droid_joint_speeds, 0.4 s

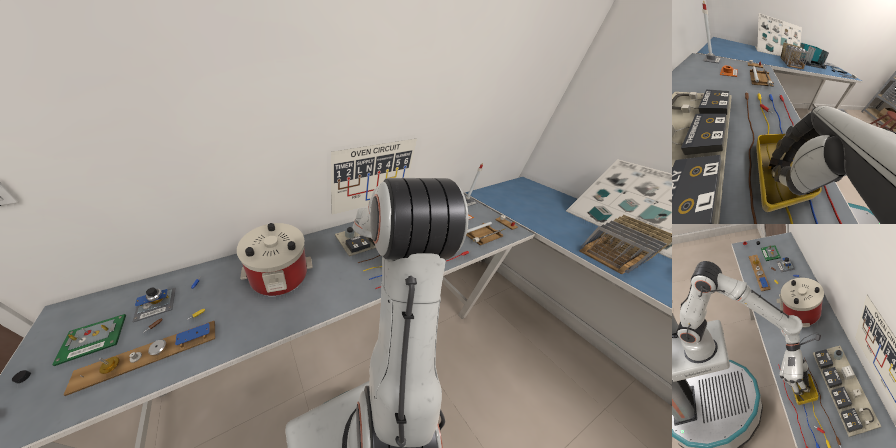R joints 23 18 115 -75 61 129, 510 -363 33, 26 -22 -94, -52 -85 5, 9, tips 21 51 177, 34 80 178, 9 83 178, -14 61 79, -31 59 72. Torso joints 384. Camera 21 122 682, 73 -30 -61, -38 -92 0

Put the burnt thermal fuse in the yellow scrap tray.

[0.00, 0.03, 0.00, -0.01, -0.02, 0.04, 1.00, 0.001, 0.010, -0.002, -0.004, -0.007, -0.002, 0.002, -0.002, 0.000, 0.000, 0.000, 0.000, 0.000, 0.000, 0.000, 0.000]
